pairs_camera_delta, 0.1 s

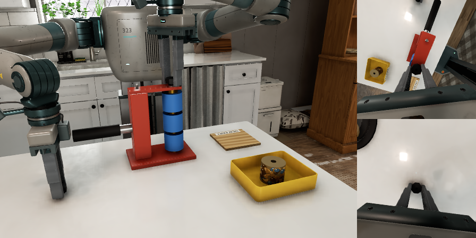R -279 160 648, 2 93 36, -25 -34 91, 32. L -17 -105 751, 2 93 36, -71 -23 66, 32. Base. Camera 388, -2 -94 -35

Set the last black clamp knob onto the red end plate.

R: position x=+0 y=+0 z=+0 rotation rx=+0.0 ry=+0.0 rz=+0.0 grip=-10 | L: position x=+0 y=+0 z=+1 rotation rx=-0.4 ry=-4.0 rz=-2.0 grip=+13 | base forward=+0 left=+0 turn_left=+0.0
